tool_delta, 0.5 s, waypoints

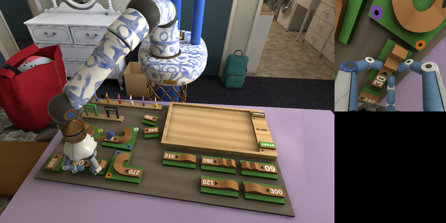R -256 572 390, 0 100 0, -11 0 -99, 29, tips 0 -25 133, 17 12 131, -17 12 131. Base. Camera 594, 0 65 76, 100 0 0

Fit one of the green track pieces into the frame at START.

R511496455500500493485t500509496i500493497m501492497
